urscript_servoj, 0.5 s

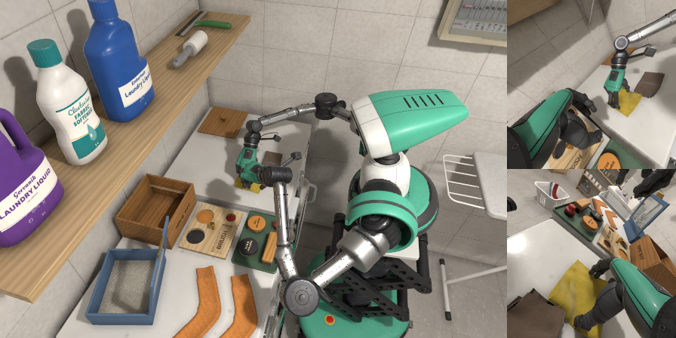R joints 90 43 -84 87 114 -63 -56, 535 -83 17, 1 5 -100, -2 100 5, 83, tips 16 -7 123, 24 90 125, 6 90 125, -10 40 66, -22 39 59. L joints 71 52 -41 130 69 -77 39, 462 76 181, 7 -23 -97, -86 48 -18, 36, tips 15 -21 124, 24 -72 126, 7 -72 125, -10 -41 66, -21 -39 60. Torso joints 196. Base. Camera 243 861 1043, 20 -69 -70, -96 -28 0
servoj([1.5674, 0.7576, -1.4577, 1.5219, 1.9854, -1.0986, -0.9830]) # right
rq_move(36) # right
set_thumb([0.016, -0.007, 0.123]) # right
set_index([0.024, 0.090, 0.125]) # right
set_middle([0.006, 0.090, 0.125]) # right
set_ring([-0.010, 0.040, 0.066]) # right
set_little([-0.022, 0.039, 0.059]) # right
servoj([1.2434, 0.9130, -0.7119, 2.2610, 1.2125, -1.3502, 0.6862]) # left
rq_move(160) # left
set_thumb([0.015, -0.021, 0.124]) # left
set_index([0.024, -0.072, 0.126]) # left
set_middle([0.007, -0.072, 0.125]) # left
set_ring([-0.010, -0.041, 0.066]) # left
set_little([-0.021, -0.039, 0.060]) # left
set_torso([0.196])
set_base([0.000, 0.000, 0.0000])

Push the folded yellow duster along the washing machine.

servoj([1.5749, 0.7343, -1.4647, 1.5151, 1.9715, -1.1019, -0.9580]) # right
rq_move(117) # right
set_thumb([0.016, 0.014, 0.124]) # right
set_index([0.024, 0.081, 0.125]) # right
set_middle([0.006, 0.081, 0.124]) # right
set_ring([-0.010, 0.040, 0.062]) # right
set_little([-0.020, 0.039, 0.056]) # right
servoj([1.2433, 0.9129, -0.7119, 2.2597, 1.2128, -1.3497, 0.6853]) # left
set_little([-0.022, -0.039, 0.059]) # left
set_base([0.000, 0.000, -0.0001])
